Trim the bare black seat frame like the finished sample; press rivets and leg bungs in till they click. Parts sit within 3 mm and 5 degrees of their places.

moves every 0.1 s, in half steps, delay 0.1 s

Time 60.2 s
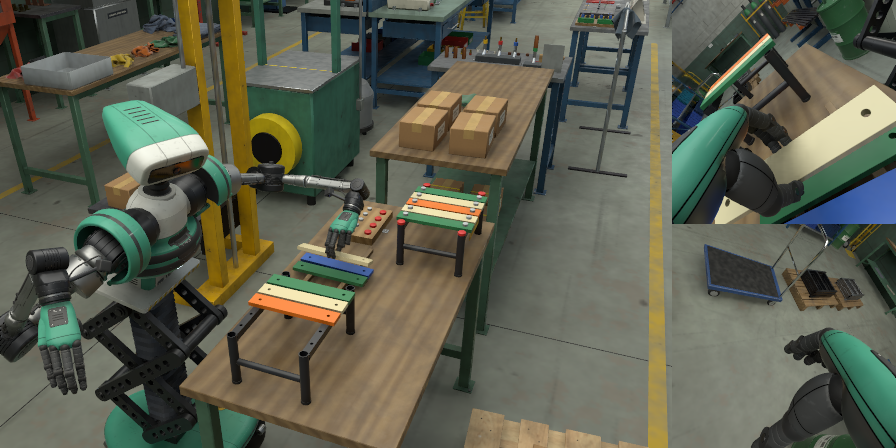C529 R365717505500600500535500406096t515488623i521606624m504606625r487607622l472604602e309733553 L495766692488596475544527586038t515478624i524426625m506426625r490457556l478459551e442732762

L469456402502498499500
L469460405502498499500e523506474
L467462403503500498500
L467462403503500498500
L467464403503498498500
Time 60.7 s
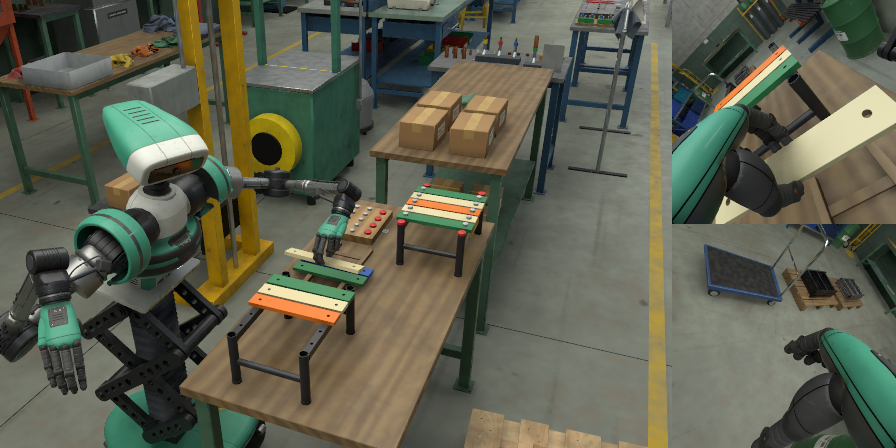C529 R365717505500600500535500406096t515488623i521606624m504606625r487607622l472604602e309733553 L486756666489597479544524587038t515479624i524426625m506426625r490457556l478459551e450736753

L466464405503498498500
L466464405503498498500
L466464405503498498500
L466466402505498497500e536492429
L468472401507498495500
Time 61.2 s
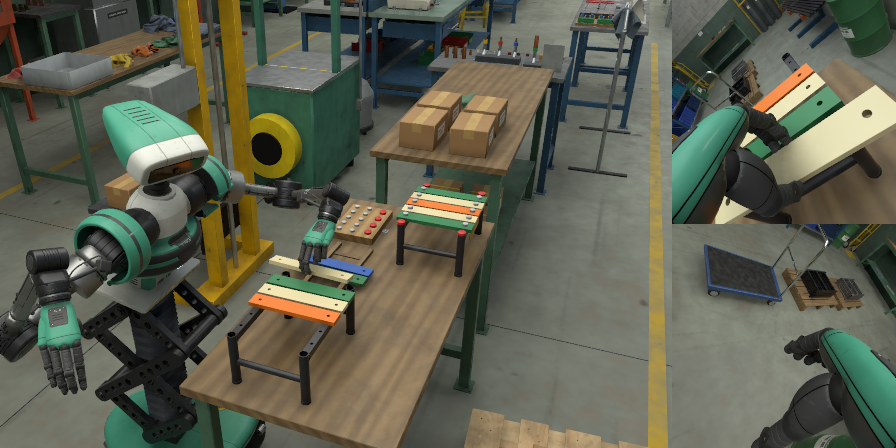C529 R365717505500600500535500406096t515488623i521606624m504606625r487607622l472604602e309733553 L477747639492598484543518588038t515479624i524426625m506426625r490457556l478459551e459737735

L470482399507498495500
L470490397507498495500
L469492395508498494500
L472494396508498494500
L472494396508498494500
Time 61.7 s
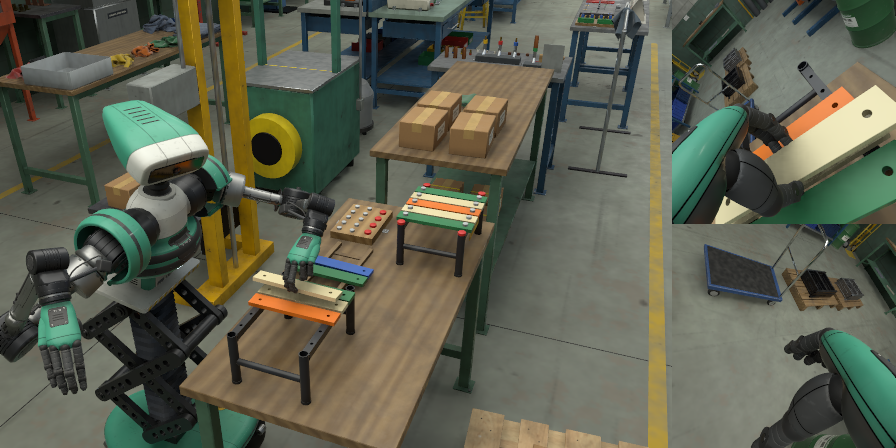C529 R365717505500600500535500406096t515488623i521606624m504606625r487607622l472604602e309733553 L469744611496600492542509590038t515479624i524426625m506426625r490457556l478459551e465733709

L472494396508498494500e499468403
L471496398507498495500e493464405
L478502418505498497500
L484510445505498497500
L493510473
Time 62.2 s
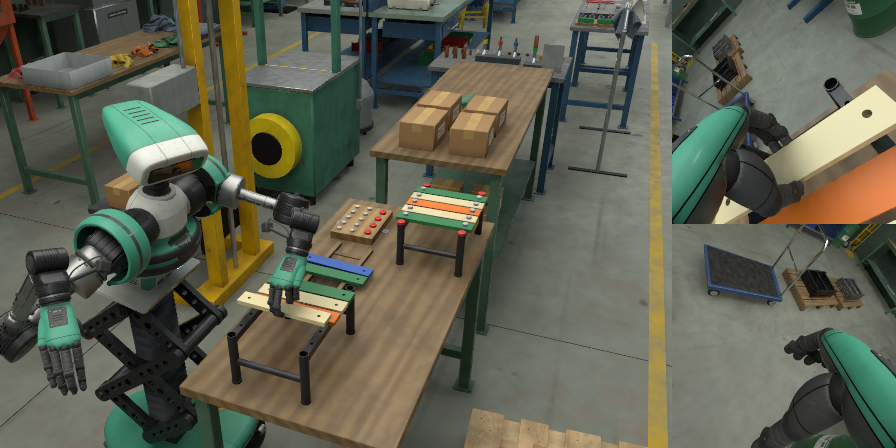C529 R365718505500600500535500406096t515488623i521606624m504606625r487607622l472604602e309733553 L462744588500600500541500591038t515479624i524426625m506426625r490457556l478459551e463725686

hold
hold
hold
L501512502497498499500
L501524502
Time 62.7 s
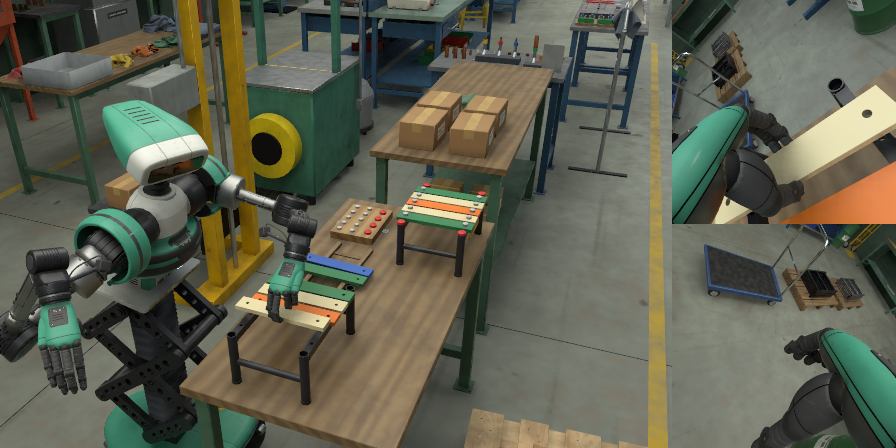C529 R365717505500600500535500406096t515488623i521606624m504606625r487607622l472604602e309733553 L462746587500600499540501592038t515479624i524426625m506426625r490457556l478459551e463726686

L501526502
L500520500
L498518501
L498518501t502470490i498516496m500515495
Lt501490498i499505499m500505499
